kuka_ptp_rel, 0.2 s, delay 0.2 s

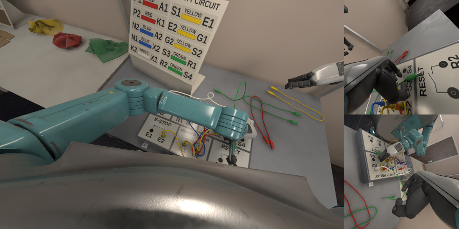R joints 66 79 -52 99 122 -78 -95, 440 -364 1043, 35 7 -93, -24 97 -1, 13, tips 17 27 106, 17 66 107, 6 43 74. L joints 65 -11 -92 98 34 -70 37, 280 -219 897, 7 1 -100, -30 95 -1, 9, tips 17 -30 107, 18 -64 108, 6 -43 74. Torso joints 320. Base. Camera 125 9 1354, 44 6 -90, 14 -99 0

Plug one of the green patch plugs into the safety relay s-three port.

R: GRIP(11.9)
L: PTP_REL {A1 -0.08, A2 0.03, A3 -0.05, A4 -0.48, A5 2.05, A6 1.77, A7 -2.41}
L: GRIP(9.3)
